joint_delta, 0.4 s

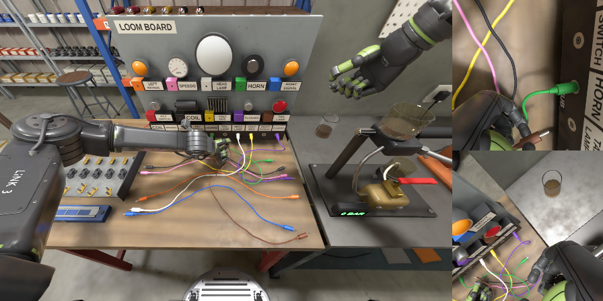R joints 104 61 -67 98 -76 96 -63, 475 -237 349, 8 81 -58, 45 -55 -71, 11, tips 18 28 106, 17 65 107, 6 44 74, -10 40 66, -21 39 60. L joints 89 25 -112 96 -129 39 37, 577 -13 48, 64 -73 -25, -1 -33 94, 0, tips 18 -35 106, 19 -56 108, 7 -46 62, -10 -43 56, -22 -42 51. Torso joints 420. Base. Head 0 47. Camera 103 -1 528, 68 0 -73, 0 -100 0

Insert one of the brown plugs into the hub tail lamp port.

R500500500501500500501501t500500500i500500500m500500500r500500500l500500501 L499484498449540477457499t501493497i501508496m500500500r500500500l500500500 B500500500 E501500
